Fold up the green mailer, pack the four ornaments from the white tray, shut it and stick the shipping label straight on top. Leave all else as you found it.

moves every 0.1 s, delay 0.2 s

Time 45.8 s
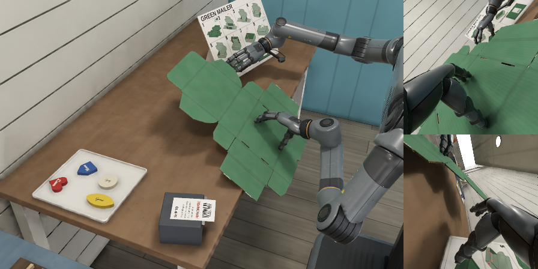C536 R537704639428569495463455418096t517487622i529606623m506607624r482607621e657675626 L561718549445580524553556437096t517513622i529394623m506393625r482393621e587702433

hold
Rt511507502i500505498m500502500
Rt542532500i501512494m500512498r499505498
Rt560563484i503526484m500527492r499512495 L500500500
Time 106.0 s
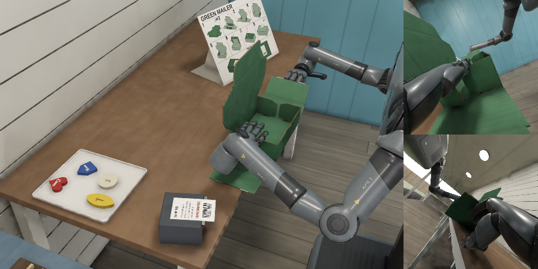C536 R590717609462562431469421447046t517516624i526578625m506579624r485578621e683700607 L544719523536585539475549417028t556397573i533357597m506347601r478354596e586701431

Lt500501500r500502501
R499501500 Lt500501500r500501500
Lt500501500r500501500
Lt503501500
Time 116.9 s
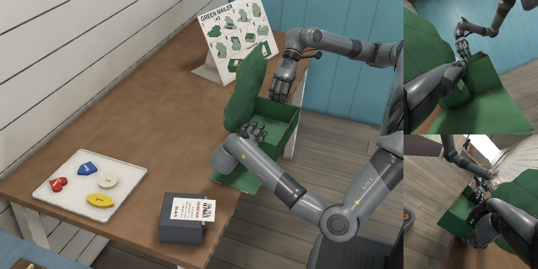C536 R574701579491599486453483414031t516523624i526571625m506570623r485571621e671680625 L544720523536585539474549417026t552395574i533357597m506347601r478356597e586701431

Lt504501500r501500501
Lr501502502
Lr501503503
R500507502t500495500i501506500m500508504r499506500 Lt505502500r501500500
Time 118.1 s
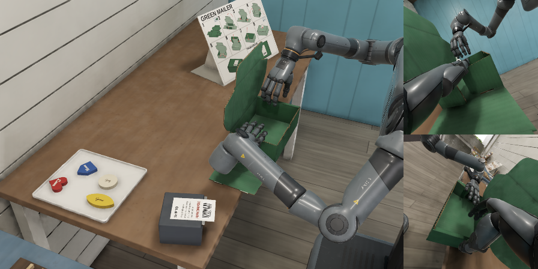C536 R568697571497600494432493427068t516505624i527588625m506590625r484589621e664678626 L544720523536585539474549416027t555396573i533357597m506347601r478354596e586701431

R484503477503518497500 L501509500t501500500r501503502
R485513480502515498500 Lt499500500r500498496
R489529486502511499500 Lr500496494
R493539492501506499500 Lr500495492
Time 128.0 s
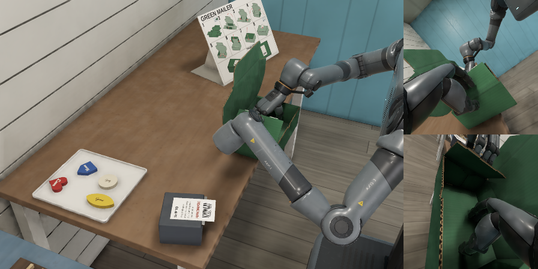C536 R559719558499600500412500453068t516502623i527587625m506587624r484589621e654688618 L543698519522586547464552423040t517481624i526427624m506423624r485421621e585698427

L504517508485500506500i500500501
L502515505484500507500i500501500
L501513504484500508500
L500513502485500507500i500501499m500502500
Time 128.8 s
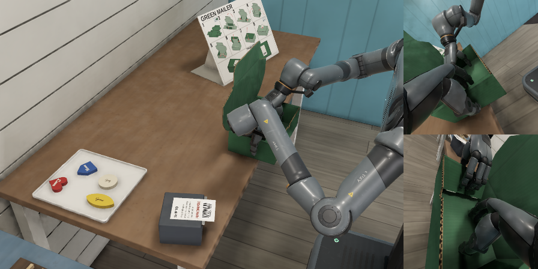C536 R559719558500600500412500453068t516503623i527587625m506587624r484589621e654688618 L546711524505599511458512410048t517485624i526421624m506420625r485421621e578692428

hold
L497503500496501501500t500495500i500500501m500501500r500505500
L497505499493501503500m500501500
L497505499492501503500t500495500m500500501r500501500
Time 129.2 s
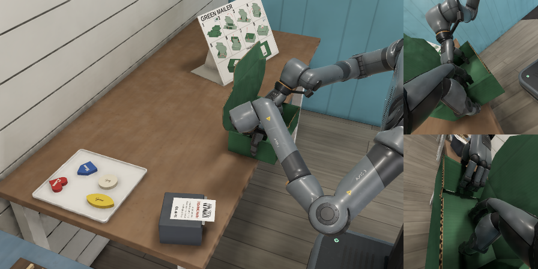C536 R559719558499600500412500453068t516503623i527587625m506587624r484589621e654688618 L546712523503600508458509410048t517485624i526421624m506421624r485421621e578692428

L496505499492501503500t500496500m500499500r500499500
L496506499492501503500t500496500r500498500
L496506499492501504500t500496500
L497506500492501504500t500496500i500500499
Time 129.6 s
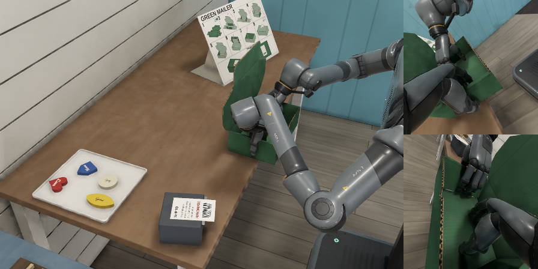C536 R559719558499600500412500453068t516503623i527587625m506587624r484589621e654688618 L545713522499600497456497410043t517480624i526421625m506420625r485423621e574689430

R501513502 L497505500493501504500t500496500
L497503500496500502500t500496500
Lt500496500
Lt500496500
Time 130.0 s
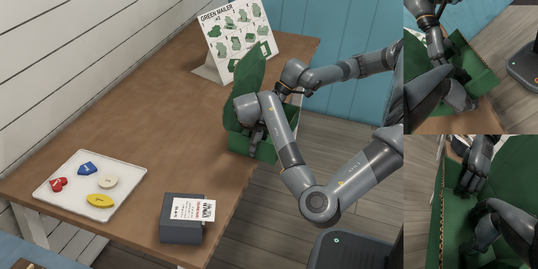C536 R559719558499600500412500453068t516503623i527587625m506587624r484589621e654688618 L544715522493599486455484412039t517475624i527421625m506420624r485422621e572687432

hold
L498501500503500498500t500497500
L497500499507500496500t500497500
L497500498509500495500t500497500
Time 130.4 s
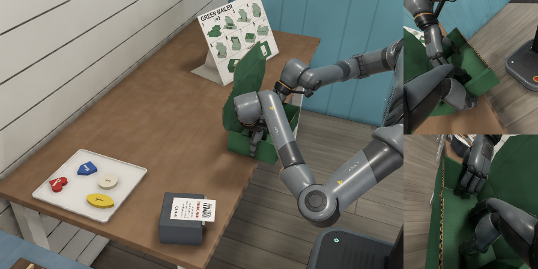C536 R559719558499600500412500453068t516503623i527587625m506587624r484589621e654688618 L544715521492599485456483412034t517471624i527420624m506420624r485422621e571687432

L497500499509500495500t500497500
L497500499508500496500t500496500
L497500499508500496500t500500499
L497500498508500496500t501486494i499509499m500505499r500503499
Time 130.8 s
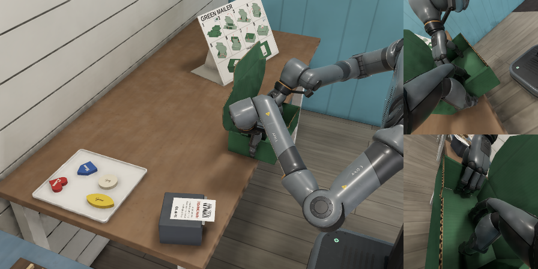C536 R559719558499600500412500453068t516503623i527587625m506587624r484589621e654688618 L544715521499600497455497411032t517468624i527420624m506420624r485421621e574689430

L497500498507499496500t503471487i499518497m500510498r500505499
L498500498507499496500t505463481i498524495m500513497r500507499
L498499499507500496500t505467483m500509498
L498498500507500496500t506468483i498521495m500510498r500506499
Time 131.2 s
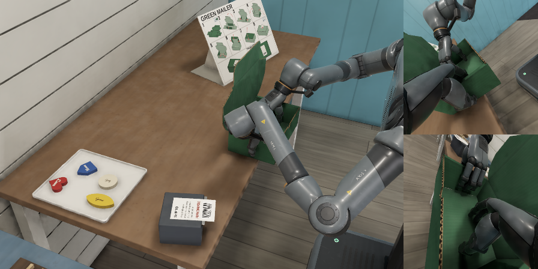C536 R559719558499600500412500453068t516502623i527587625m506587624r484589621e654688618 L543715520504600509455509411023t517463622i526425624m506423624r485423621e578691427

L498497500507500497500t506468483r500506499
L499496501507500497500t506469483i499519495m500508498r500505499
L500496501506501497500t506470483m500507498r500505500
L500496503504501498500t506470483i499514495m500505499
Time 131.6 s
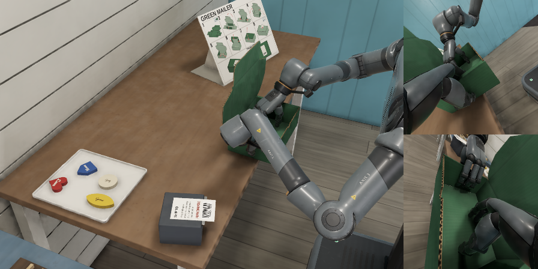C536 R559719558499600500412499453068t516502623i527586624m506586624r484589621e654688618 L543715519509598519457521412010t517457621i526432624m506430623r485428620e581693426

Li499515495m500505499r500503500
Lr500504500
hold
Lm500505498r500504499
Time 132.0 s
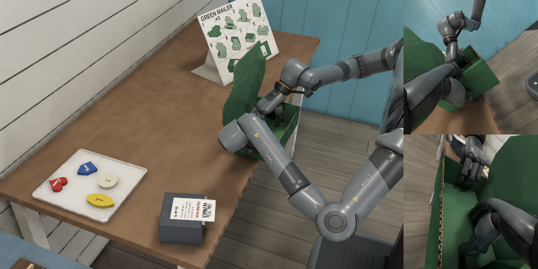C536 R559719558499600500412499453068t516502623i527586624m506586624r484589621e654688618 L542715519512597523457526413004t516455621i525435623m506434623r486432620e582694426

L501498504497501501500
L501499505492501504500
L501500505490500505500
L502502505489500505500t506470483r500504499
L502504505489500505500
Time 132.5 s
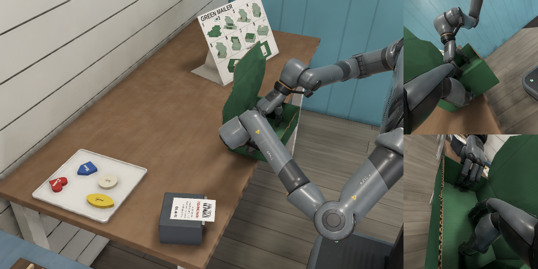C536 R559719558499600500412499453068t516502623i527586625m506586624r484589621e654688618 L542715519509598517456519412004t517455621i525435623m506434623r486433620e580693426

L502505505488500505500
L502506505489500505500
L501507505490500504500
L501507505490501504500
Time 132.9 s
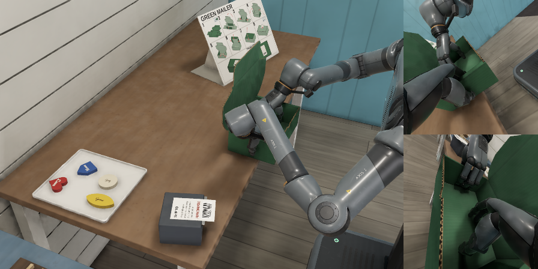C536 R559719558499600500412500453068t516502623i527586625m506586624r484589621e654688618 L543715519500600501455501411003t516455621i525436623m506434622r486434620e576689428

L501508504490501504500
L501508504490500504500
L501509504490500504500
L501509503493500502500i499512496
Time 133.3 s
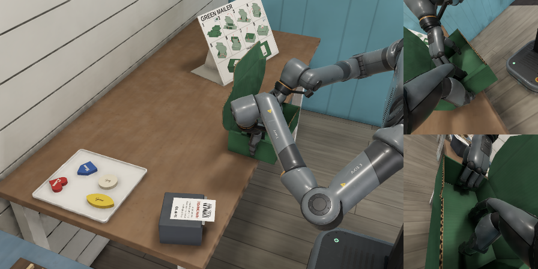C536 R559719558499600501412500453068t516502623i527587625m506587624r484589621e654688618 L543715519493599487455485412004t516456622i525436622m506435621r486435620e572687430

Lt506467480i499514496r500503500
hold
hold
L499506502500501499500t503482492i499507498m500502500r500501500
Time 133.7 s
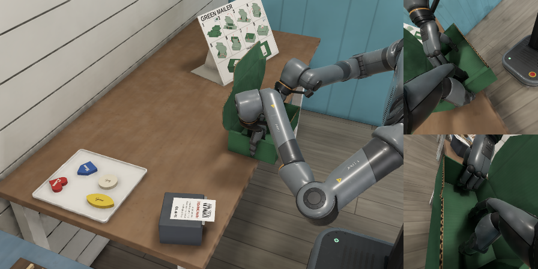C536 R559719558499600501412500453068t516503623i527587625m506587624r484589621e654688618 L543715520489597479457476413004t516457622i525437622m506436621r486436620e570685432

L499503502501501498500t500499500i500500499m500500501r500500499
L499501502502500498500t500501500i500499500m500499500r500499500
L499496502502500498500t500501500i500498500m500498500r500498500
L498484500504500497500t500500499i500497500m500497499r500497500
L497471500507500496500t500500499i500497500m500497500r500496500
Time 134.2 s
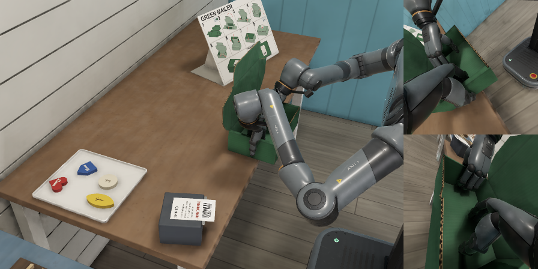C536 R559719558499600500412500453068t516502623i527587625m506587624r484589621e654688618 L543715520491598482456480413007t516459623i525436622m506435622r486435619e570686432

R501513501 L498463498509500495500t500511500i501492502m500493502r499493501
L497462496510499494500t501518500m500493502r500495501
L495477492512498493500m500495502r500498501
L494494488514498493500t501508501i500499501m500499502
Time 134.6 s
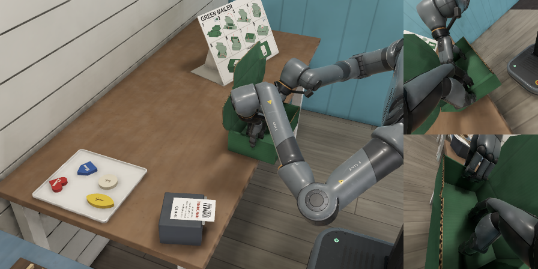C536 R559719558499600500412500453068t516502623i527587625m506587624r484589621e654688618 L543703520496600492455491411015t516463623i525432623m506431622r485431620e570684431

L495507489511498495500i500501500m500502501
L496513494506498497500i500503500m500503500r500501500
L498516498502499498500i500502500m500502500
L498516500
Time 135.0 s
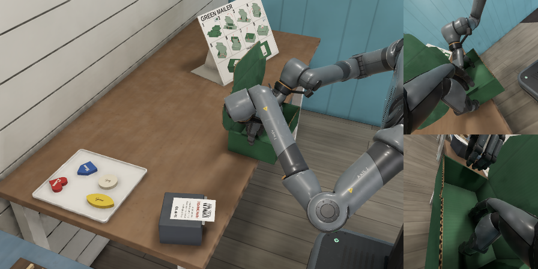C536 R559719558499600500412500453068t516502623i527587625m506587624r484589621e654688618 L542698516504599510457511410034t517478624i526427625m506427625r485429621e575687425

L498515499m500501502
L497514499498500499500
Lm500501503
Lm500500504
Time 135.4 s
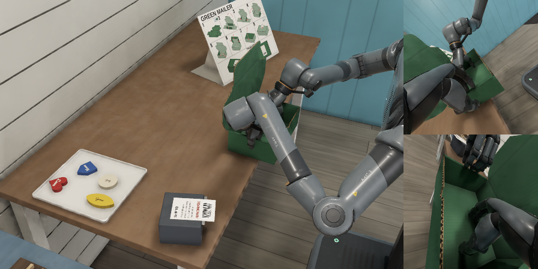C536 R559719558499600501412500453068t516503623i527587625m506587624r484589621e654688618 L542700516505599515458515410031t517477624i526429624m506429622r485429621e577688424

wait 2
R501513501 Lm500500504
hold
Lm500500504
R500513501 Lm500499504
L497512499m500499504
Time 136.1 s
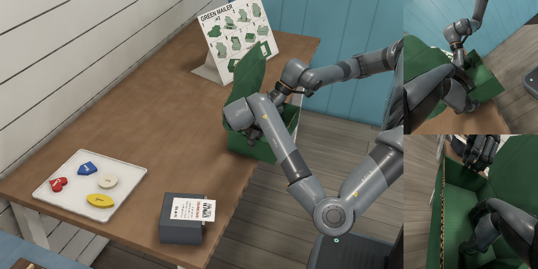C536 R559719558499600501412500453068t516504624i527588625m506588624r484589621e654688618 L542700516505599516458516411031t517477624i526429624m506430624r485429621e577689424

L497501499m500499504
L495491498498500498500
L488490492505498497500
L481493484512496495500m500500498
L478499480516495494500m500501497
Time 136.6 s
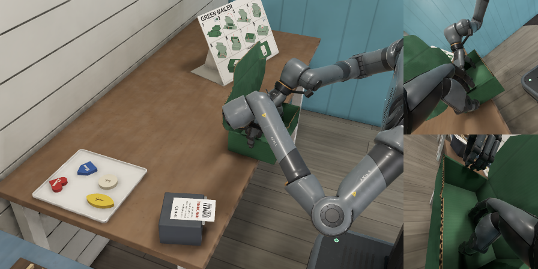C536 R559719558499600500412500453068t516502623i527587625m506587624r484589621e654688618 L541698515506599515458516411032t517477624i526429624m506429628r485429621e576688425

L477503480516495494500
L477504481516495493500
L477504482516495493500
L477505482517495494500
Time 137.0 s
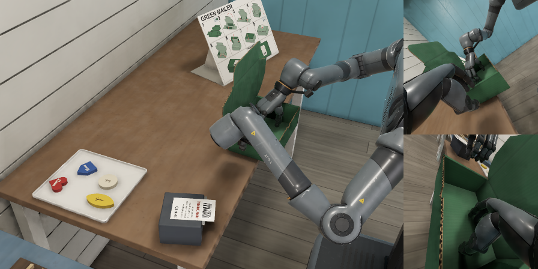C536 R559719558499600500412500453068t516502623i527587625m506587624r484589621e654688618 L533696508512592536466538414031t517477624i526429624m506430625r485429621e582692422

L475505483516495494500
L467504492513496495500
L459504503510497496500
L455503515
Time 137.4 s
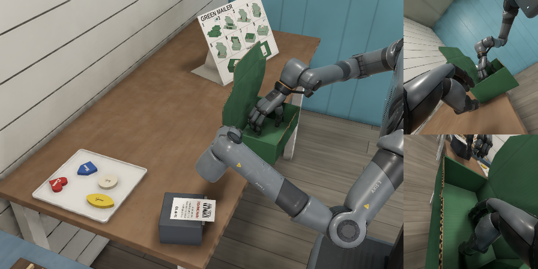C536 R559719558499600500412500453068t516503623i527587625m506587624r484589621e654688618 L524696501517578560477562425031t517477624i526429624m506430625r485429621e585696424

L457502525
L477501533
L499501536
L510501533
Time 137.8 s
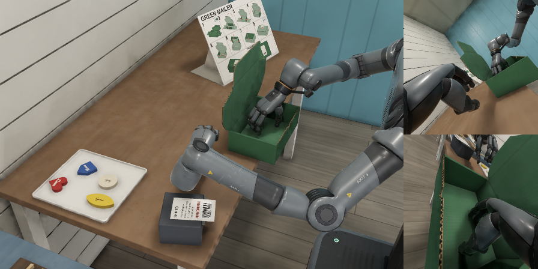C536 R559719558499600500412500453068t516502623i527587625m506587624r484589621e654688618 L506697506519571567481570431031t517477624i526429624m506430625r485429621e573691436

L511501527
L507502516
L502502506
hold
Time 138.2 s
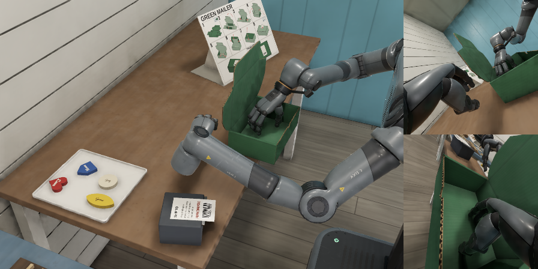C536 R559719558499600500412500453068t516502623i527587625m506587624r484589621e654688618 L508696520518572567481569430031t517477624i526429624m506430625r485429621e572693442

L498501501
L500501500
L510501495e508504489
L521502489e517510481
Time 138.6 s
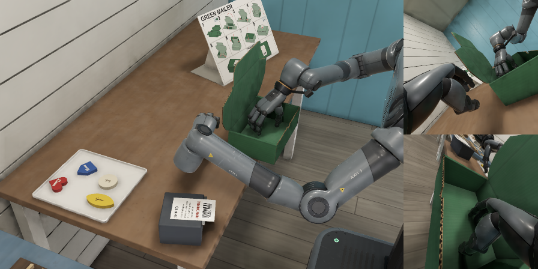C536 R559719558499600500412500453068t516502623i527587625m506587624r484589621e654688618 L509697521518572567481569430031t517477624i526429624m506430625r485429621e573694442

L528502487e523513478
L532501490501501500500e525513480
L533496497
L533490504
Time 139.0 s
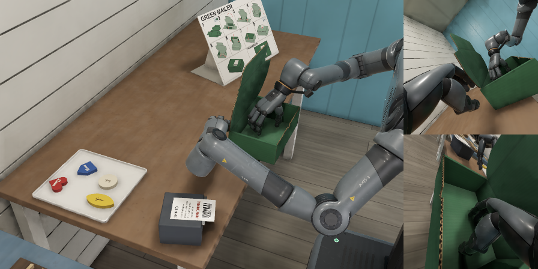C536 R559719558499600500412499453068t516502623i527587625m506587624r484589621e654688618 L519697517517572567482569430031t517477624i526430624m506430625r485429621e580697435

L532489511500500499500
L530491517500498499500i500497501
L526494524500494500500
L521495529500492500500
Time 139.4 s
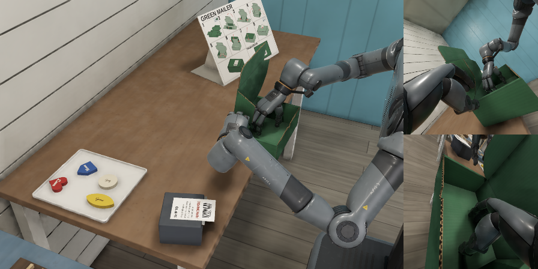C536 R559719558499600500412500453068t516502623i527587625m506586624r484589621e654688618 L534693519517572567482569430030t517477624i525432624m506430625r485429621e589701429

L512497533500491500500m500497501
L501499535500490500500m500498500
L491501533500491500500m500499500r500497501
L486503526500493500500i500501500
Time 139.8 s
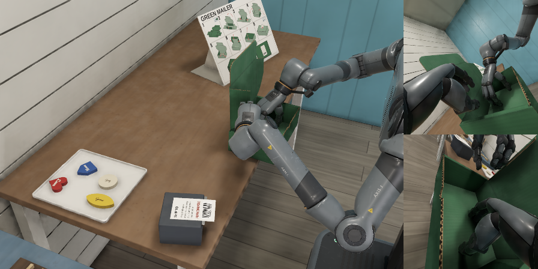C536 R559719558499600500412500453068t516502623i527587625m506587624r484589621e654688618 L541691531509572569491569428031t517477624i526429625m506429625r485431620e595705428

L488503515r500497501
Lr500497501
Lr500496501
hold
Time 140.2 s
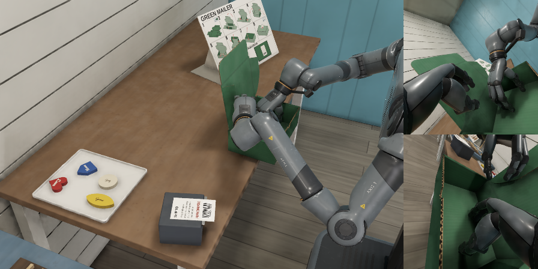C536 R559719558499600500412500453068t516502623i527587625m506587624r484589621e654688618 L537691540503572569497569428031t517477624i526430625m506429625r485431621e592705433

Rt501507500i500497500m500498500r501491500 L499501499t500502500i500498500m500499500r499494501
Rt502521500i499490500m500494500 L505497489500502500500t500507500i501492500m500493500r499489500
Rt503536496i499481499m500489499 L511494476500505500500t500513500i501487500m500488500r498483500
Rt504548491i498475497m500486499 L507497465500509500500t500517500i502484500m500484500r498477498
R500513501t504546489i498476496m500488498r500498500 L496501460500512499500t500515500i501486500m500486500r498477498
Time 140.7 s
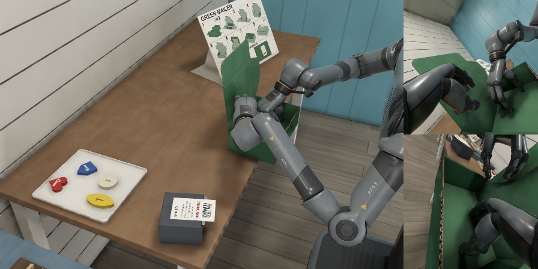C536 R559719558499600500412500453068t516502623i527587624m506587624r484582621e654688618 L539690538504572569496569428035t517479624i526427625m506427625r485426621e593705432

Rt505538488i499484496m500489498 L481504462500512499500r498482497
Rt499476505i501516503m500506503 L472505466499510499500r499491499
Rt497467509i502523504m500511504r500501500 L481502480498506500500r500498500
R503509503i502528504m500514504 Lr501508502
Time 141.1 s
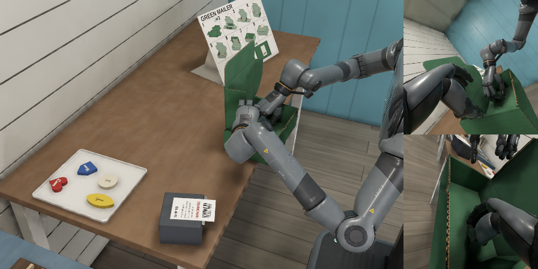C536 R559720558499600500412500453000t519548615i525560621m506570621r485578621e654688618 L538690522514572568486570430070t517497624i527410625m506410625r483400619e594703427

R499501501500500500500t498478503i502523502m500511503 L499501501500500500500r501510502
Rt499480502i502516501m500508502 Lr501509501
Rt499483501i500501500m500503501
Rt499487500i499491500m500496499 Lr500502500
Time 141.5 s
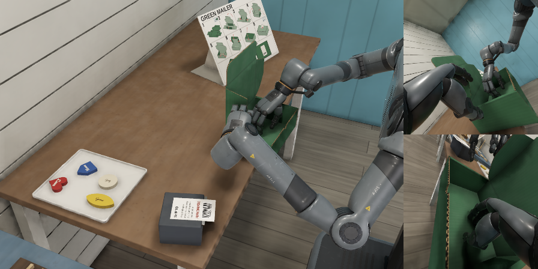C536 R559719558498600500412498453042t517523623i527584625m506581625r485579621e654688618 L534690517517573567482569430073t517498624i528409625m506409625r483404620e590701427

Rt499490500i499489500m500495499
Rm500494499
R502500502t500497500m500498499 L502500498496499500500
R504496502500500499500t500498500 L506499494490498501500
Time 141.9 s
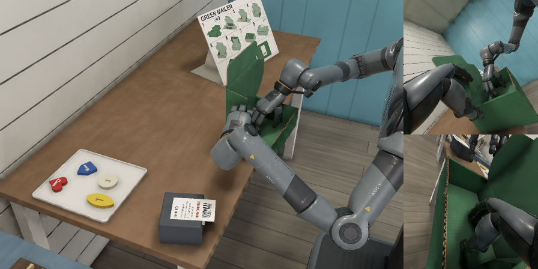C536 R558719557498600500412498453055t516510623i527582625m506581625r485579621e654688618 L534690517517572567482569430073t517498624i528409625m506409625r483408621e590701427

R505491502500500499500t500502500 L508498492486498503500
R504489501500500499500t500507500 L509498491485498503500
R503478501t500507500 L512500494484497502500
R502460501t500506500 L517501499483497502500
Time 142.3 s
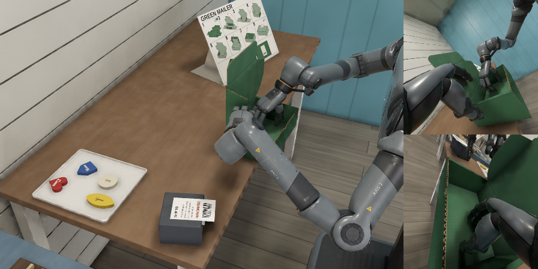C536 R560717558500600500412500453055t516507623i526579625m506578624r485579621e654687618 L535690514514581557483559421073t517498624i528409625m506409625r483408621e590698422

R507454507498499499500 L520501502482497503500
R514459518494498497500 L521501503482496504500
R521470530490498496500 L521501505482496503500
R526480539487498495500 L522502507483496503500
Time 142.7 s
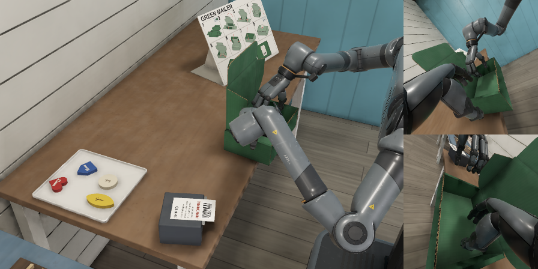C536 R561702559500600499412500453048t516514624i526579625m506579624r485579621e652682621 L542691512508593535485536408073t517498624i528409625m506409625r483408621e588691416

R524483537485499494500 L521502512484494503500
R519482528483502494500 L520502518485491502500
R513481518483506493500 L515503526489487501500
R510480512484507493500 L511504537495484500500
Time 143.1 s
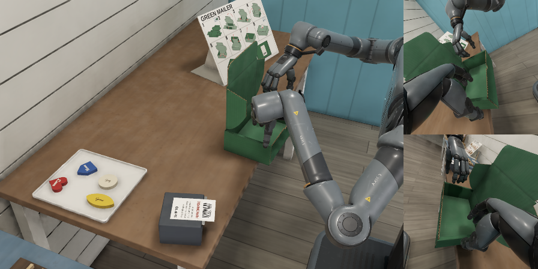C536 R572691573507598481413497451047t516515624i526579625m506579624r485579621e666676626 L551692515502599510492510401073t517498624i528409625m506409625r483408621e582684414

R508479509484508493500 L508503543499482500500
R507479507484508493500 L507503545500482500500
R507479506484508493500 L507506543501482500500
R507479506484508494500 L505510538501481500500
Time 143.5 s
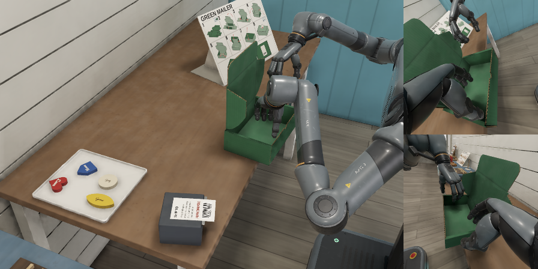C536 R576682578513589457408494461047t516515624i526579625m506579624r485579621e673676626 L556693529500600499515499401073t517498624i528409625m506409625r483408621e572682425

R507480506485508494500 L501517529501481501500
R507480506485508494500 L499526522502482501500
R505480506484508494500 L498536513501486501500
R501481506484509495500 L498543506501492500500
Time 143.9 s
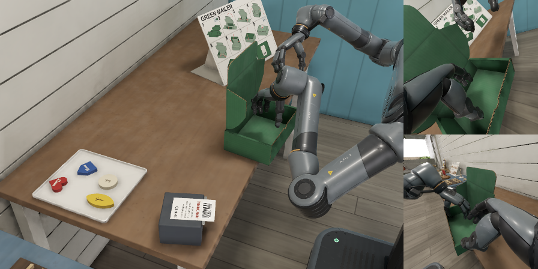C536 R580672580514575435403496474047t516515624i526579625m506579624r485579621e676678625 L558698545500600499542499409073t517498624i528409625m506409625r483408621e567686440

R495483506486511497500 L499539502
R490484507487512499500 L500527500
R485486507487513500500 L500519500
R481488508488514501500 L500516500
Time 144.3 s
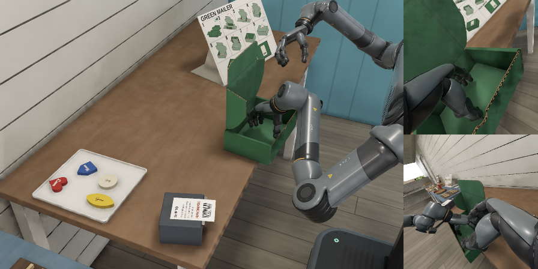C536 R580663582508557418401498489047t516515624i526579625m506579624r485579621e679680624 L557714549500600500555500416073t517498624i528409625m506409625r483408621e573693441

R478489508489514502500 L500512499
R477489508489515502500 Lt500495500i500501500m500501500
R476489508488515502500 L500512499t500489500i500505500m500502500
R476490507488515502500 Lt501484500i499508500m500504500
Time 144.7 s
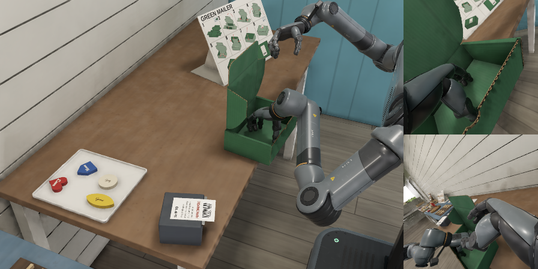C536 R571657585489542410401497510047t516515624i526579625m506579624r485579621e680682622 L557718549499600502555502416073t517499624i528409625m506410624r483408621e574694440

R475490506489515502500 Lt501485500i500506500m500503500
R474491505489516502500 L500512499499500500500t501488501i500504500m500502501
R475495497491513501500 Lt501491501i500501500m500501501
R478502486494508501500 Lt501494501m500499501
